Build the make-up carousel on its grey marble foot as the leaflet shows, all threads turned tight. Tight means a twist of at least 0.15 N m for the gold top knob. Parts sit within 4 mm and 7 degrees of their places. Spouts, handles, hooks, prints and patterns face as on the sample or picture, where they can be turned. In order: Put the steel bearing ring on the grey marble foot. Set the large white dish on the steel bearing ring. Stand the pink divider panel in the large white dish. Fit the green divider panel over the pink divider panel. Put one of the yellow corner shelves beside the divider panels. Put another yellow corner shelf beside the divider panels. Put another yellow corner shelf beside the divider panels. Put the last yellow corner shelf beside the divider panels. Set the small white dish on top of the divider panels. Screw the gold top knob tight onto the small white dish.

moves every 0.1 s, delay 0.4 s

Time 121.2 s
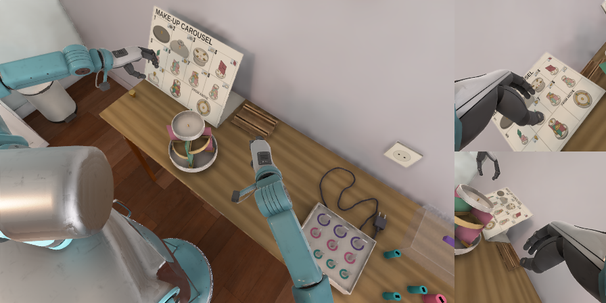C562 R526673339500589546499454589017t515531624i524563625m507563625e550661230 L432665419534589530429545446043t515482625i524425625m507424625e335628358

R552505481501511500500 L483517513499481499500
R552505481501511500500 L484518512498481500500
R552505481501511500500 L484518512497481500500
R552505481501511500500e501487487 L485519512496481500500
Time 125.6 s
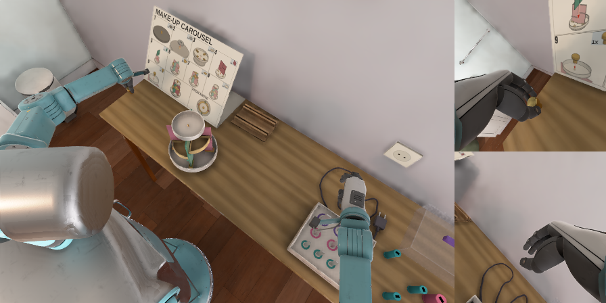C562 R588678315520587546535450579017t515531624i524563625m507563625e551648205 L395717444500600500558500418021t516469624i524434625m506433625e362658368

R500486500e496494500 L500486501501500500500e505499493
R500478499e495488501 L499478500e506495491
R500473499e496485501 L500474499e508492492
R500474500e496485501 L500474499e508491493
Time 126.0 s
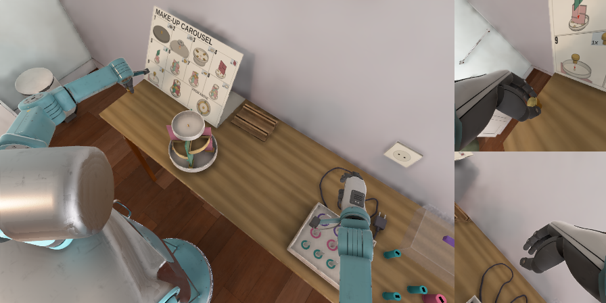C562 R588677315520587546535450579017t515531624i524563625m507563625e550648205 L396716445500600500557500418021t515470624i523434625m506433625e363659368

R500478501e496486502 L500478500e509491493
R500481500e496487502 L500481500e511491493
R500485500e495489502 L500485500e513491493
R500493500e495495502 Le513497493
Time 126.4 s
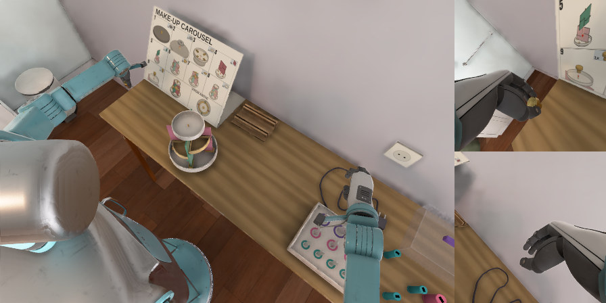C562 R588666315520587546535450579017t515531624i524563625m507563625e549642205 L395705445500600501558501418021t515470624i523434625m506433625e365655364

hold
hold
hold
L500499500500500500500
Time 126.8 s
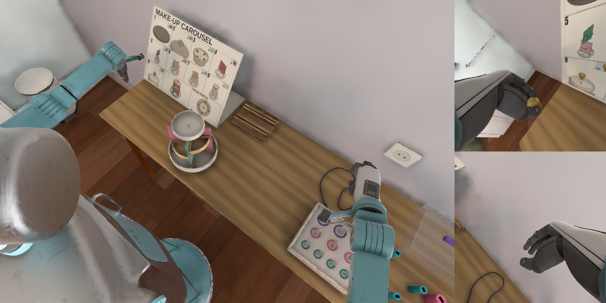C562 R588660315520587546535450579017t515531624i524563625m507563625e547637206 L395699445500600501558501418021t515470624i523434625m506433625e370652361

R499500501t500498500i500502500m500502500 L501498499
R485507506500495500500 L509485491500503500500
R467517512500489500500 L520469481500506500500
R456522514500485500500 L526460474500507500500t500490497i500505498
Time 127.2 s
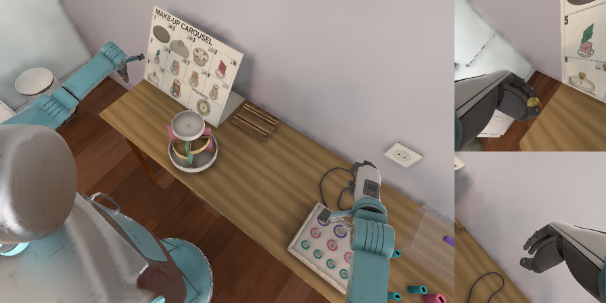C562 R588661315520587546535450579017t515531624i524563625m507563625e547638206 L395699445500600501558501418021t515470624i523434625m506433625e371653361

R454523515500484500500 L528458472499508500500t500489496i500506498m501506498
R455523516499485500500 L528458472499508500500t500488496
R454522517499485500500 L527458473499508500500
R454522516500484500500 L529460471499508500500
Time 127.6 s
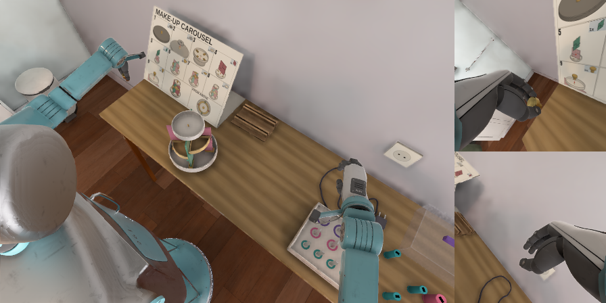C562 R579665319515587547527450583020t515529624i524565625m507565625e546639207 L401691439500600501553501415021t515470624i523434625m506433625e369653360

R454522516500484501500 L531463469499509500500
R455523516499485501500 L535467467500509500500e510487511
R455522516499485500500 L538473465500509500500e499465520
R454522516500484500500 L538482463499508500500e496455523
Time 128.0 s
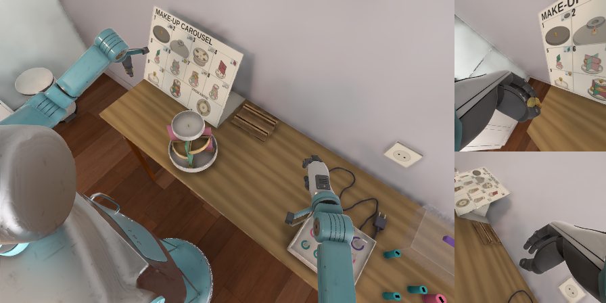C562 R556676327503587549504451587021t515529624i524565625m507565625e545644211 L414671426500600501542501409020t514469624i524435625m507433625e370651362

R454522516500484500500 L537492461498508500500e503459519
R454523516500485500500 L538499459498508500500e513469515
R455522516500485500500 L539502459499508500500e521476512
R455523516499484500500 L540505460499508500500e528482509
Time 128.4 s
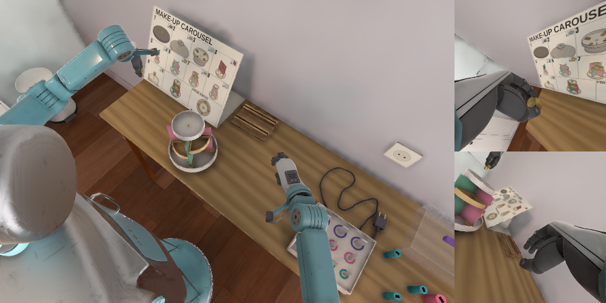C562 R539685333493588548487452587021t515529624i524565625m507565625e544648217 L428661413500600502531502405020t514469624i524435625m507433625e372644366

R455522517499484499500 L540507460499508500500t502488497e532487506
R454522517500485500500 L540509460499508500500e535491503
R454522516500485500500 L540510460499508499500e538495500
R455523516500485500500 L540510461499508499500e539495498
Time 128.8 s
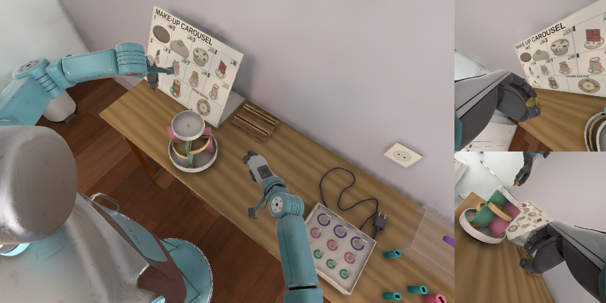C562 R517696340481588544465452581021t515529624i524565625m507565625e538657230 L446661394499600501518501402020t514469624i524435625m507433625e380629374

R456522516500485499500 L538511462499508500500e541490496
R469514511500490499500 L526507474500505500500e528490497
R488505505
R499501500499499500500
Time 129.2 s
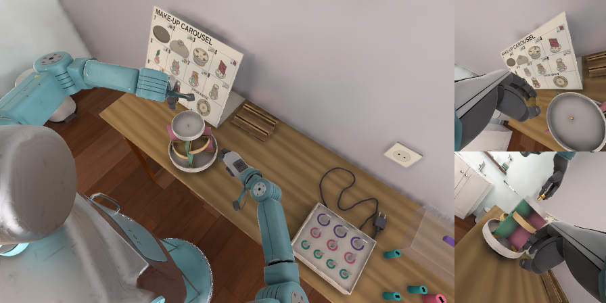C562 R497705347472588539448452571021t515529624i524565625m507565625e529663243 L463665377500600500506500400020t515469624i524435625m507433625e396626374

hold
R500500500500500500500 L500500500
hold
R498507502 L500503500
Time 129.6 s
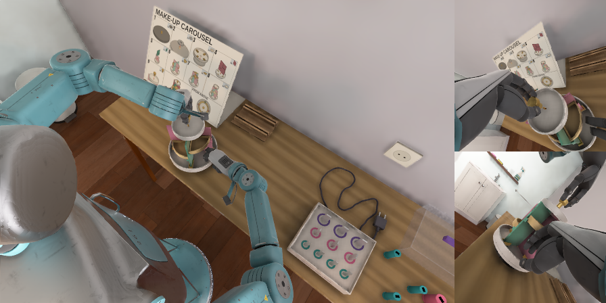C562 R488709350469588536441453566021t515529624i524565625m507565625e524665249 L470667370499600500502500400020t515469624i524435625m507433625e403624373

R495515505500501500500 L500507501e499498501
R493519506 L500509501e499496501
R494517506 L500509501e499496501
R495515505 L501506500e499497501
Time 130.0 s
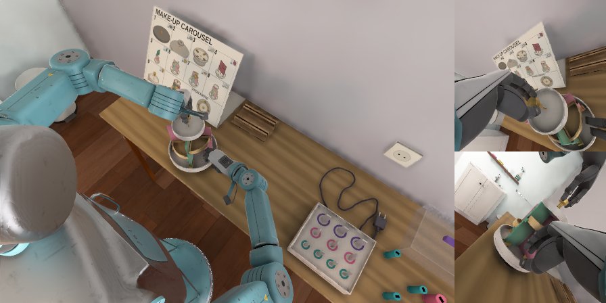C562 R488710350469588535441453566021t515529624i524565625m507565625e524665250 L470667370500600500502500400020t515469624i524435625m507433625e403624373

R495513504t500501500i500498500m500498500 L500503500
R497508503t500504500i500495500m500495500
R499503501500501500500i500495500m500495500 L500500500
Rt500504500i500494500m500495500
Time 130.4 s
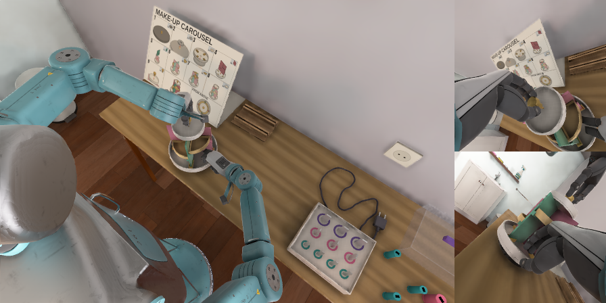C562 R485718353469588535442453566021t515529624i524565625m507565625e518667254 L470671370500600500502500400020t515469624i524435625m507433625e403622374

Rt500503500i500494500m500495500
Rt500503500i500494500m500495500
Rt500504500i500494500m500495500
R500499501500499500500t500499500i500494500m500495500
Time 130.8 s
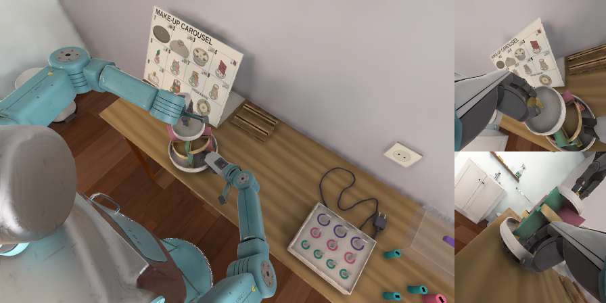C562 R485720353469588536442453567012t515533624i524560626m507560625e516668254 L470671370500600500502500400020t515469624i524435625m507433625e403622374

Rt500501499i500498499m500499499
Rt501506498i499497498m500499498 Lt502488497i498506498m499507498
Rt501510497i498497497m499498498
Rt501512497i499496498m499496499
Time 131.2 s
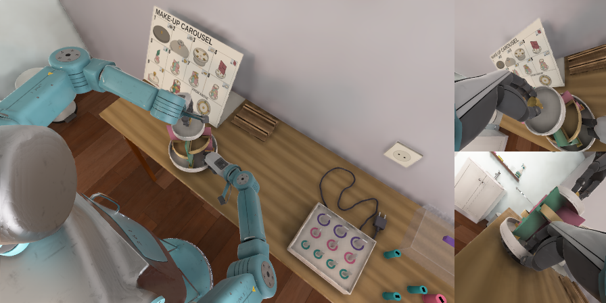C562 R485720353469588535442453566004t515534624i524553626m507554626e516668255 L470671370500600500502500400020t515469624i524435625m507433625e403622374

Rt501512497
Rt501511497i499496498m500495498
Rt501512497i499494498
Rt501512496m500494497 L499501500
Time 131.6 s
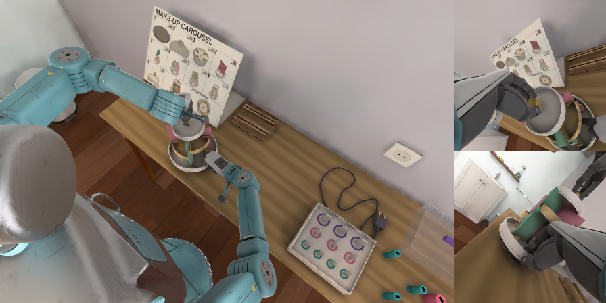C562 R485720354469588535442453566001t515536624i523552625m506553624e516668255 L470671370500600500502500400020t516470624i523435625m506434625e403622374

L498503500500500499500
L498505500e498496501
L498507500e499494501
L499506500e500496501
Le500499500
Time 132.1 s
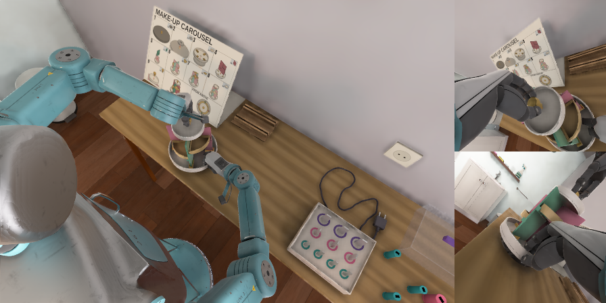C562 R485720354469588535442453566001t515536624i524552626m507552625e516668255 L470671370500600500502500400020t516470624i523435625m506434625e403623374

hold
hold
hold
L500502500500522500500t500487497m500505499
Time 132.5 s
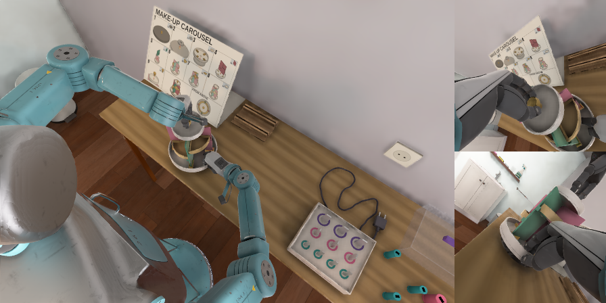C562 R485720354469588535442453566001t515536624i524552626m507552625e516668255 L469673370501600500502500400020t516470624i523435625m506434625e402621374

L500502500500544500500
L498501500500553500500e451487507
L498502499500554500500
L499502499500554500500
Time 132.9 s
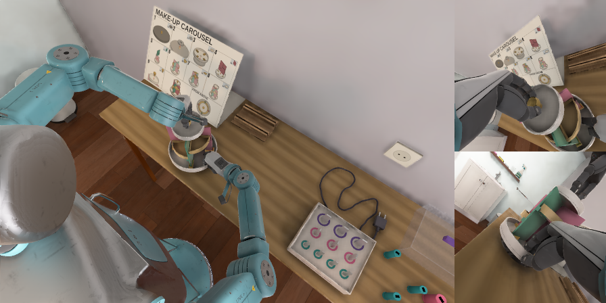C562 R485720354469588535442453566001t515536624i524552626m507552625e516668255 L469674370501600500490500400020t516470624i523435625m506434625e399620375

L499502500500553500500
L499502500500549500500e478487498
L499502500500543500500t499488496i500506499m500506498
L499502500499540500500
